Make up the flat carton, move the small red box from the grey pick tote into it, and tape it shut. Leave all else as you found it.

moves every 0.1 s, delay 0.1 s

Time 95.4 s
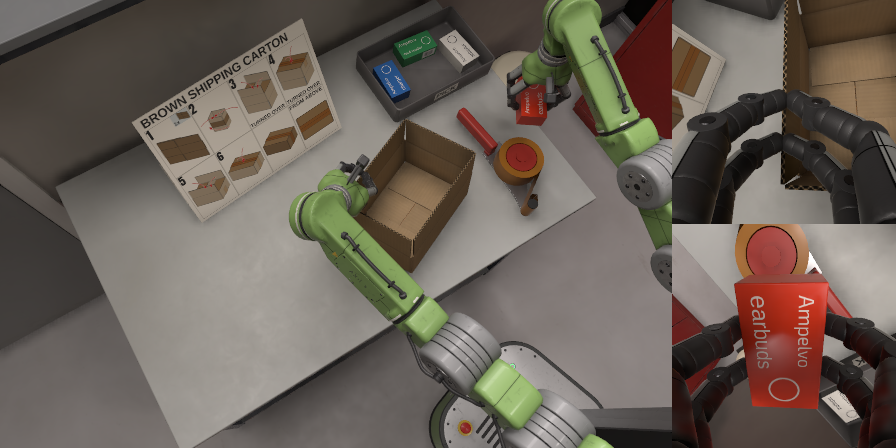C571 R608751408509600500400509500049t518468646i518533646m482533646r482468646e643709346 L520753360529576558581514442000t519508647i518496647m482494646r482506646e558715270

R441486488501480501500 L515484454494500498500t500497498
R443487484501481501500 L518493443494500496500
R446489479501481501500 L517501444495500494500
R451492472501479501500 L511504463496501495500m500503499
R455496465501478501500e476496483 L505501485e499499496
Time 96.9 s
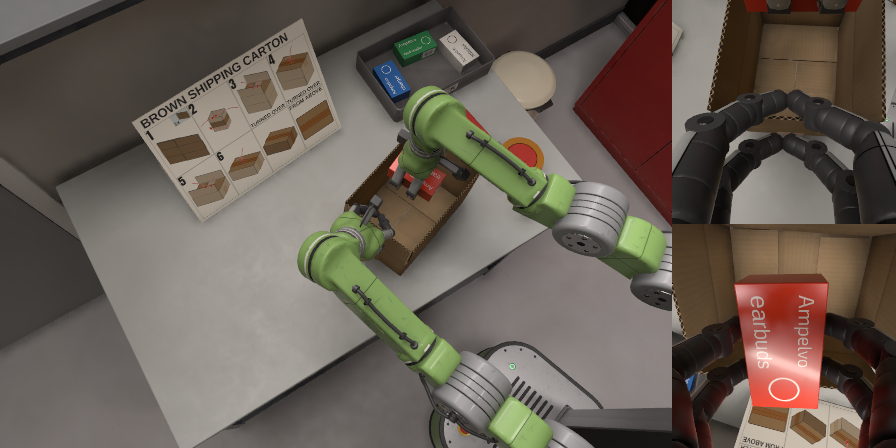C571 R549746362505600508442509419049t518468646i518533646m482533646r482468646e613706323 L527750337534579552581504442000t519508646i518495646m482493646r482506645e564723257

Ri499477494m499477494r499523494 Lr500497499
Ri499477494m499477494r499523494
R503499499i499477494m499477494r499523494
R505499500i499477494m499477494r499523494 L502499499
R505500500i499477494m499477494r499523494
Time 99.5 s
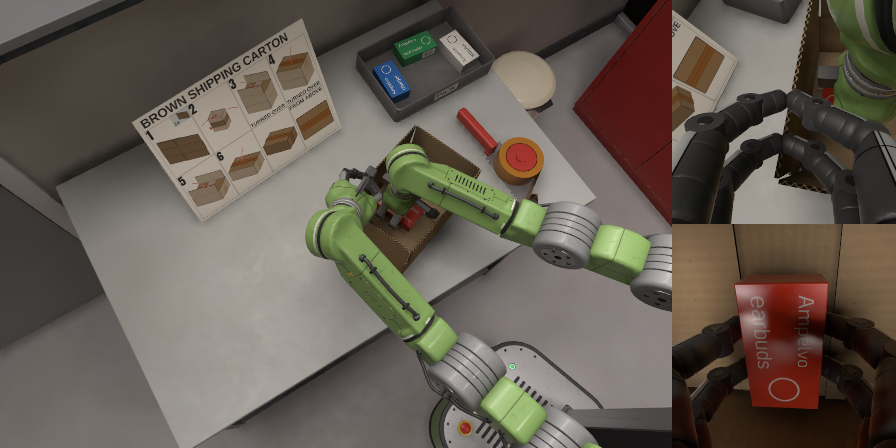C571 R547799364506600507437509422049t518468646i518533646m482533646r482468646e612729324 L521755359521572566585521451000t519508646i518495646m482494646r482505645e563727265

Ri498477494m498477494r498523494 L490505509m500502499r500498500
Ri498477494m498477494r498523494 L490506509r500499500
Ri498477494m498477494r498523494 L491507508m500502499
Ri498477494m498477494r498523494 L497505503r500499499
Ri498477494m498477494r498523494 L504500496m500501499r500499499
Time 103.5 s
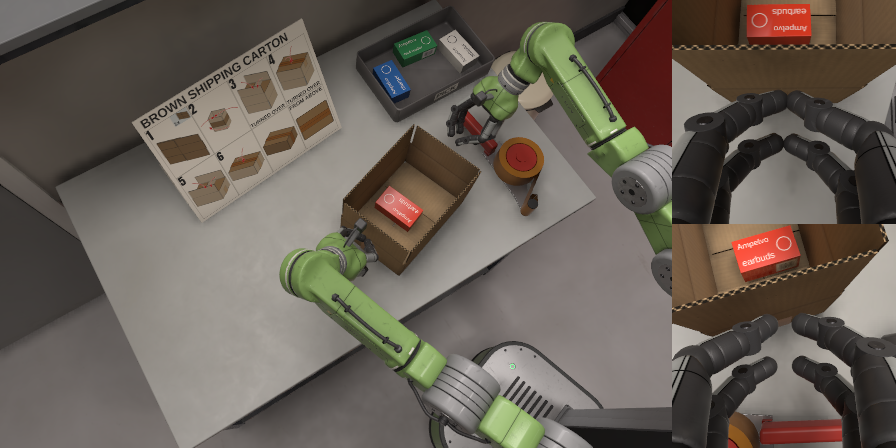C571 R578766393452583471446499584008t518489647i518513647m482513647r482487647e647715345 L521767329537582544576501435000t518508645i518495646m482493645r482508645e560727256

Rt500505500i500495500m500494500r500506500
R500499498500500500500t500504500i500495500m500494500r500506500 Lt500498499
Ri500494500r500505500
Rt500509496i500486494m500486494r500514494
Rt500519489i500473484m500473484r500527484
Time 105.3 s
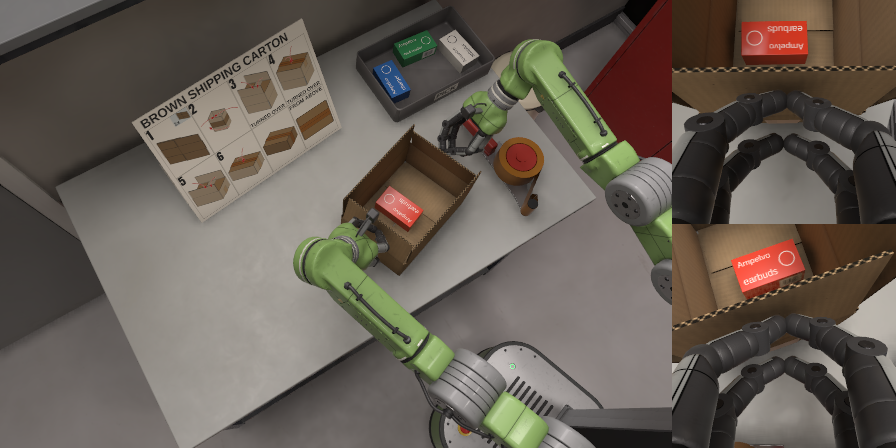C571 R572768386453582468444500583000t518496645i518508647m482506647r482493646e645720342 L528768336538582543575500434000t518508646i518495646m482493645r482508645e563728259

R481511477500483501500t501517490i500472483m500473482r500528483 L521511521t500489495i500515492m500513494r500487494
R483514480501485500500t501520487i500468478m500469477r500532478 L518515518500500500500t500480489i500527483m500525486r500476486
R486516483502491498500t500520487i500468479m500469478 L515517514499500501500t500476486i500532478m500529481r500471481
R488518485503496497500t500521487m500469479r500532479 L514518512497500503500r500473482
R489523485504499497500i500468479 L514522511496500504500m500526483r500473483
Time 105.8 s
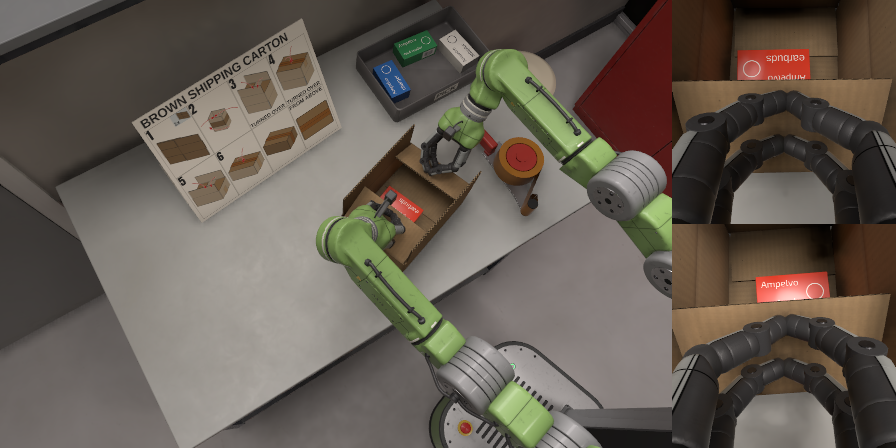C571 R563772377463583458425500566000t518497644i518506645m482504645r482495644e636718343 L536773346537582543575500434000t518506645i518496645m482495644r482505644e567730264

R491528488505499496500i500467479 L512528509495499504500i500532479
R494532493507497493500t500521488r500532480 L509533504492496506500
R497535498510495491500t500522488 L506535499490494508500
R502533505513493490500m500468479r500533479 L502533491487493510500
R506527511515492490500 L500529485486492511500
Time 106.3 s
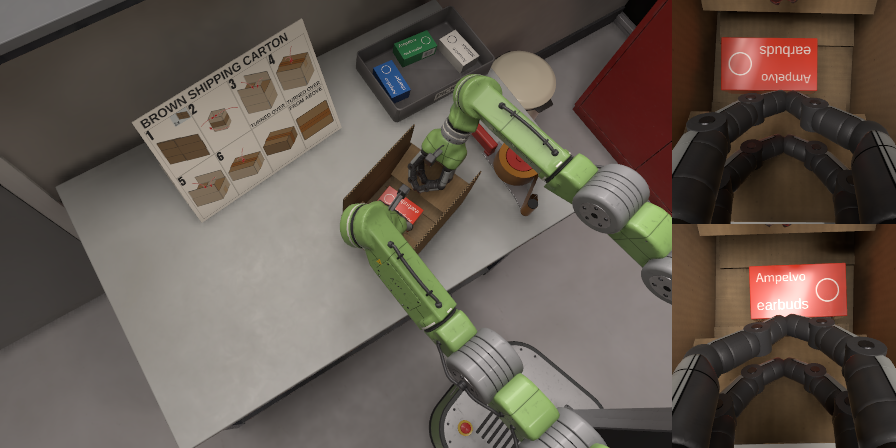C571 R559786373473590466422500562000t518497645i518507646m482504645r482495645e631724339 L541786350527590534578500438000t518506645i518496645m482495644r482505644e572734268

R507518513514491491500t500516491i500474485m500476486r500525486 L500520483487491510500t500484491i500524485m500519489r500481489
R505510511512491493500t500509495i500483492m500485492r500516492 L502512484489491508500t500491495i500515492m500509495r500491495
R502504507507493496500t500501499i500493498m500495498r500506498 L503505489493492505500t500498499i500504498m500499500r500501500
R501499503502495499500t500499500i500497499m500498499r500502499 L502499493498494501500t500500499i500501499m500496501r500504501
R500483500494497504500t500500499m500498499 L501483499504496497500e498501496
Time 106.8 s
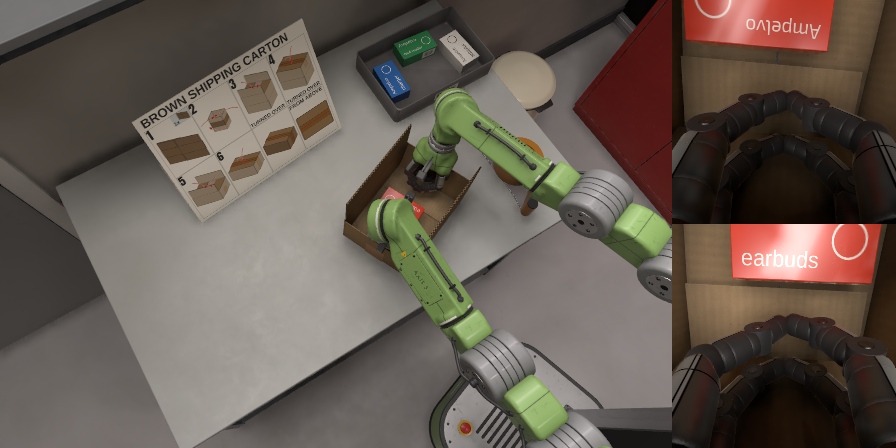C571 R561795378490598483413500550000t518496645i518507646m482505646r482495646e625725338 L541795343510598517586500449000t518507646i518496646m482494644r482506644e579738268

R500466497488498508500 L501467502509498495500t500499499
R501454496484499510500 L501457504512499494500m500498500
R502454493483500510500 L501456503512500493500m500499500r500499500
R502455491485500510500 L500456503511500493500
R502457490487499510500 L499458504510500493500
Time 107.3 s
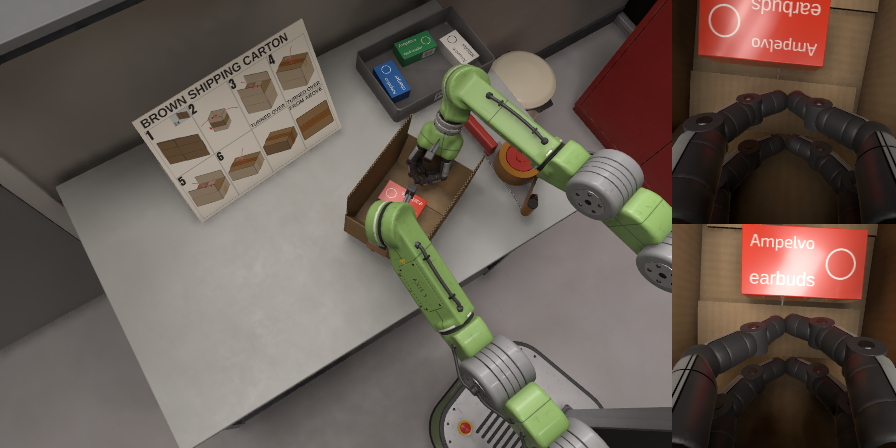C571 R560780377481592465412500548000t518494645i518507646m482507646r482494646e627715343 L542780345516594531588501452000t518508645i518495645m482493644r482509645e578737265

R502460488487499510500 L497461504509500494500m500500501r500499500
R503461487487499510500 L495463505509500495500
R506465483487500509500 L491467506509500495500m500501500r500499500
R510468479487500509500 L487469508509500495500
R515474473489499511500 L480474510508500495500
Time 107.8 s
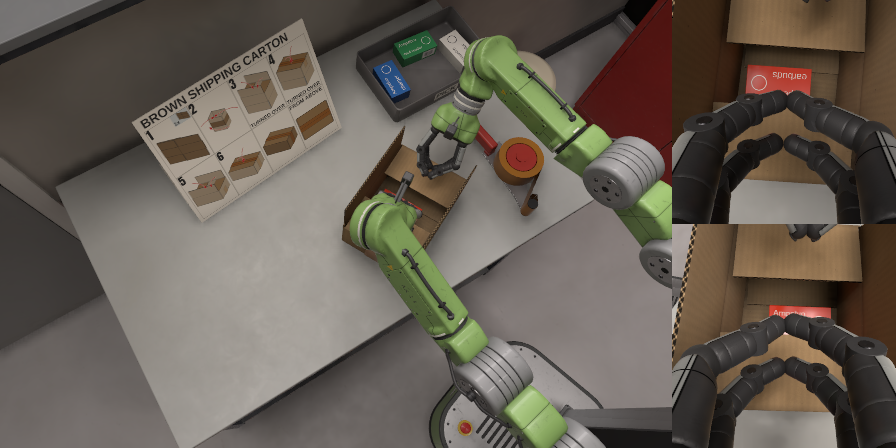C571 R560760371467578447412495548000t518494645i518507646m482507646r482494646e632710345 L540761349525586545588500452000t518508645i518495645m482492645r482508645e573729263

R519478467490498512500 L474478513507500496500
R524483462490498511500 L468483515507500497500t500498499i500503499m500501500
R525487462491498511500 L467486516506500497500r500499500
R518492474494498507500 L477491510504499498500
hold
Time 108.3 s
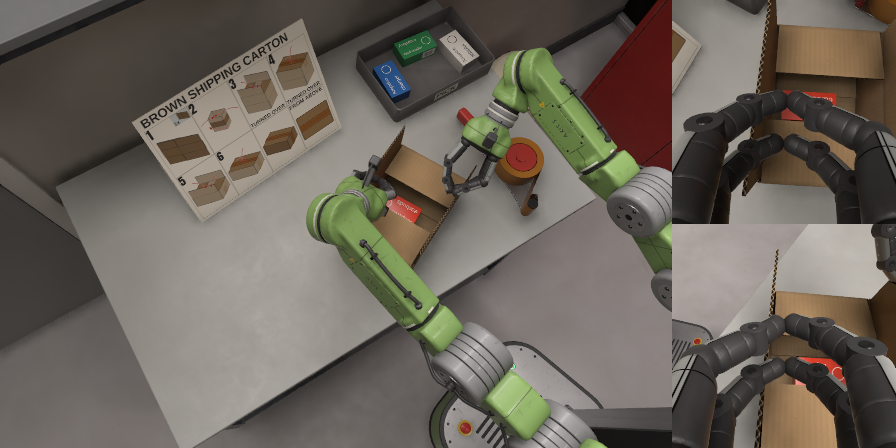C571 R570750355454561436414486548000t518494645i518507646m482507646r482494646e646719334 L526751356532577555587499451000t518508645i518495646m482493645r482508645e561716268

hold
L501500499501500501500
R501499498
hold
R501500497 L501500499500500501500t500497500
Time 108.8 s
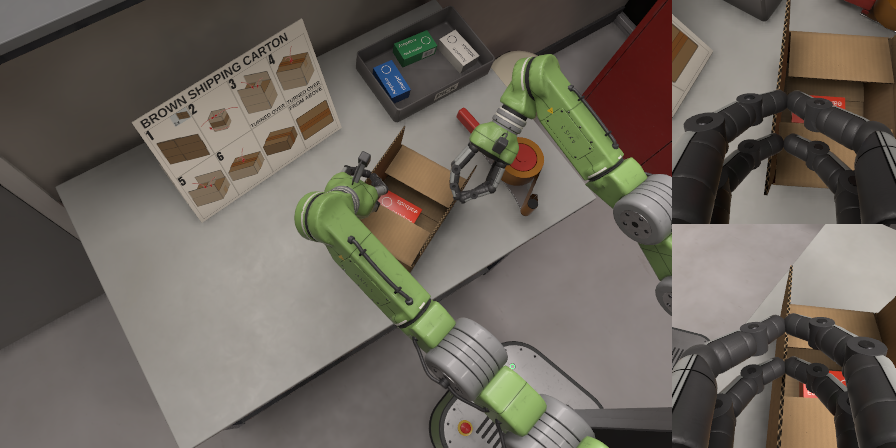C571 R571749352454559433413486547000t518494645i518507646m482507646r482494646e647719333 L524750357531576556588500452000t518508645i518495646m482493645r482508645e560714268

R496504492499505500500 L498505501502504505500
R492509488499509501500 L495509503505508508500
R494513490 L496513502504507506500
R497513495 L499512499t500498499
R496509501 L505509496500500500500
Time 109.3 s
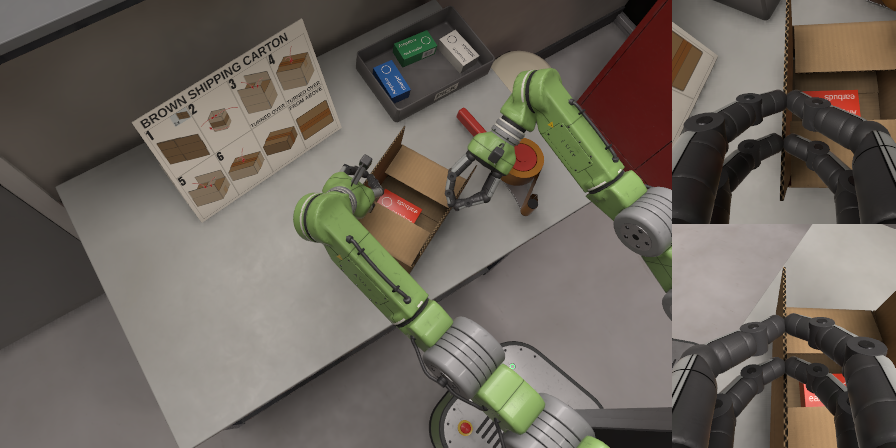C571 R569752349449558437417486554000t518494645i518507646m482507646r482494646e649725328 L522753359530576557583508445000t518508646i518495646m482493645r482508645e559715269

R493504505 L509504494499499499500
R488504509 L514503490498500497500
R483507512500501499500 L518506488497500496500
R480511514 L520510486496500495500
R481513513m500499499 L520513486
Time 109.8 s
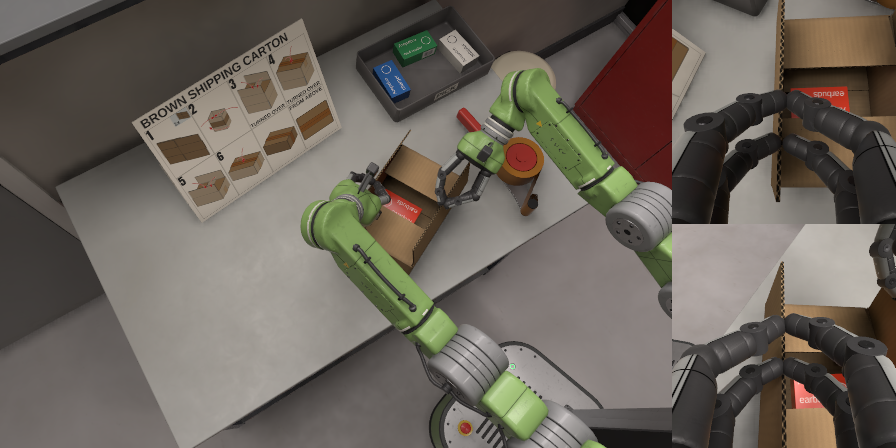C571 R564755352449557436417486554000t518494645i518507646m482505645r482493646e645725332 L527755355532576556584506445000t518508646i518495646m482490646r482507645e562720267

R488510508i500496498 L514511491498501497500
R495505503 L507507495
L503503498
Rr500503499
L503502498499500499500
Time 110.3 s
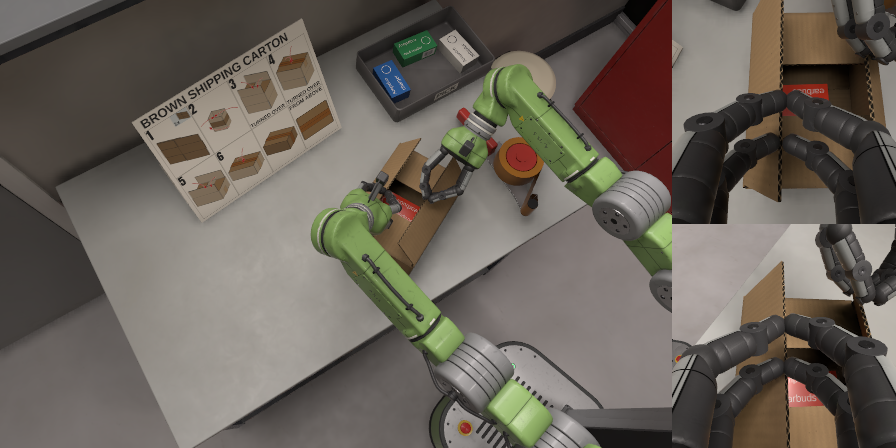C571 R558758356449558436417487555000t518494645i518507646m482506645r482493646e641724336 L532758352534577554583502445000t518508646i518495646m482490646r482507645e565725264

R500502500 L503504498
R494509505500499500500e492504508 L508509495499499499500i500504499e499500501
R488516509r500504499 L514514491i500503499
R488517509500499500500i500497499 L515514490t500502500i500498500m500500499r500504501
R492513506m500497499 L512511491t500510500i500488500m500493500r500511501
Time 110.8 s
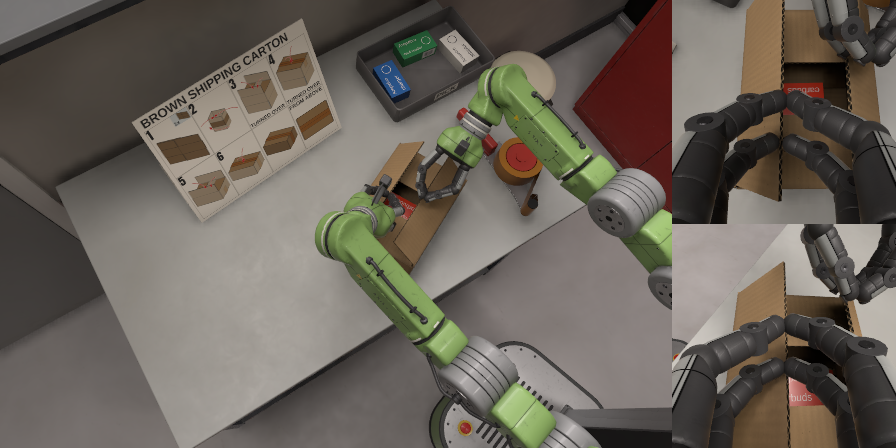C571 R556761357449558436417487554000t518494645i518507646m482506645r482493646e638725339 L534760350534577554584501446000t518508646i518495646m482489646r482507645e567726263

R496509503 L510507493t500515501i500482501m500489501r500515502
R498506502 L510508493499500499500t500514500i500483501m500490501r500513501
R499505501r500505498 L510509494t500508500m500492501
R499505501m500497499 L509510494t500502500i500496500m500495500
L506512496
